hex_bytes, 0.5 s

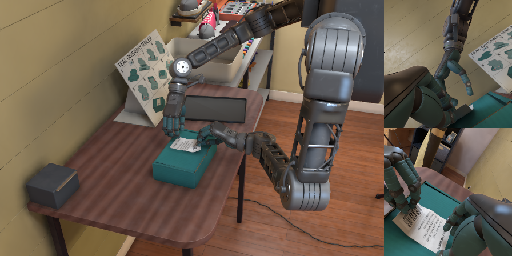R -59 796 1231, 8 100 -4, -36 -1 -93, 34, tips 15 22 125, 21 71 126, 4 71 125, -13 72 122. L 23 800 1180, -73 62 29, 57 79 -24, 0, tips 14 -39 124, 20 -48 125, 4 -50 125, -12 -46 121. Base. Camera 1741, -1 54 84, 100 2 0

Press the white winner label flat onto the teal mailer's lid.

83092594E800800800A4F8008008008008008008008008008008008007F58017FC800800800FFF800800800800800800800800800800800800800800800
